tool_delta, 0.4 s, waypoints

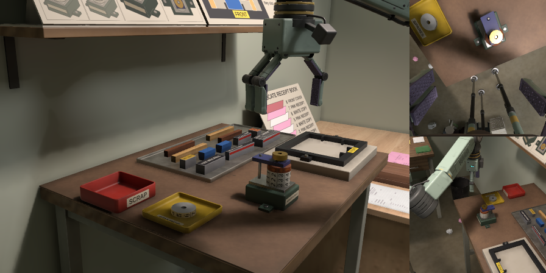R 143 142 683, 0 100 -1, 87 0 49, 120. Camera 348, 0 27 96, 100 -1 0

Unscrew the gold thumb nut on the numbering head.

R549541517500501521500
